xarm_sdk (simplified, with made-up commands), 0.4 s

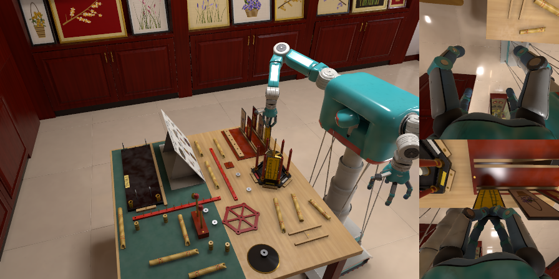R 317 -375 170, 0 0 -100, -78 -62 0, 6, tips 0 -8 123, 8 0 123, 0 11 123, -11 0 123. L 315 403 343, -1 -1 -100, 67 -74 0, 106, tips 0 60 123, 59 0 123, 0 -60 124, -60 0 123. Base. Camera 1228 865 1178, -31 -74 -59, -92 40 -2
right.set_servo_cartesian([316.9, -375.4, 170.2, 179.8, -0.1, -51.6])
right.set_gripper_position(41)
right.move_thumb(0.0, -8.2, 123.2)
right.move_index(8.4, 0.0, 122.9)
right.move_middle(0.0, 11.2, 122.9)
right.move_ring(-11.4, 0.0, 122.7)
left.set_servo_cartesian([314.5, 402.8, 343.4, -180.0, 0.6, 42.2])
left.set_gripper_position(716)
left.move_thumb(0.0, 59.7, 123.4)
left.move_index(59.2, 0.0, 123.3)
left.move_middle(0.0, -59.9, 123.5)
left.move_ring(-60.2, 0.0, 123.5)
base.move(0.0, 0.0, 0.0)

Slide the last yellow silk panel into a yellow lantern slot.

right.set_servo_cartesian([316.6, -374.7, 174.8, 179.8, -0.1, -51.6])
right.set_gripper_position(0)
right.move_thumb(0.0, 5.4, 115.1)
right.move_index(-9.4, 0.0, 111.1)
right.move_middle(0.0, -7.8, 111.3)
right.move_ring(6.3, 0.0, 111.9)
left.set_servo_cartesian([314.3, 402.8, 343.4, -180.0, 0.6, 42.2])
left.set_gripper_position(717)
left.move_thumb(0.0, 59.5, 123.7)
left.move_index(59.6, 0.0, 123.2)
left.move_ring(-60.0, 0.0, 123.5)
